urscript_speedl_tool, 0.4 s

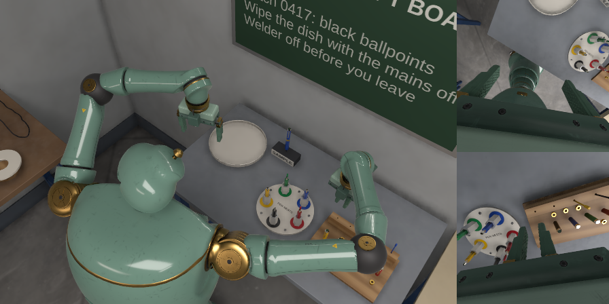R 338 1153 678, -1 100 1, 72 1 -70, 20. L -111 965 824, 0 100 0, 93 0 -36, 110. Base. Camera 2166, -2 79 61, 100 3 0

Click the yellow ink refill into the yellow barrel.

speedl(in_tool([0.012, 0.199, 0.014, 0.00, 0.00, 0.00]), a=5) # right
rq_move(209) # right
speedl(in_tool([0.000, 0.000, 0.000, 0.00, 0.00, 0.00]), a=5) # left
rq_move(0) # left
set_base([0.000, 0.000, 0.000])
